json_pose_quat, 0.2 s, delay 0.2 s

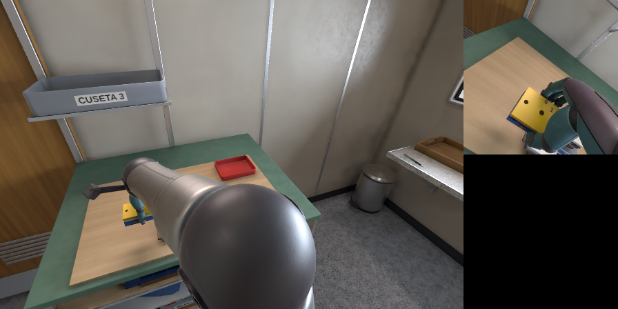R 539 217 132, 0 10 -100, 100 8 1, 53, tips 15 12 124, 21 81 125, 4 80 125, -12 79 122, -28 77 110. Base. Camera 25 124 625, 79 -29 -55, -34 -94 0
{"arm": {"position": [0.539, 0.217, 0.132], "rotation": [0.032, -0.677, -0.734, -0.037], "gripper": 0.053, "thumb": [0.015, 0.012, 0.124], "index": [0.021, 0.081, 0.125], "middle": [0.004, 0.080, 0.125], "ring": [-0.012, 0.079, 0.122], "little": [-0.028, 0.077, 0.110]}, "base": [0.000, 0.000, 0.000]}

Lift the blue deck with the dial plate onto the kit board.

{"arm": {"position": [0.527, 0.243, 0.042], "rotation": [0.033, -0.677, -0.734, -0.037], "gripper": 0.038, "thumb": [0.015, 0.026, 0.122], "index": [0.021, 0.074, 0.124], "middle": [0.004, 0.076, 0.124], "ring": [-0.012, 0.078, 0.121], "little": [-0.028, 0.076, 0.110]}}
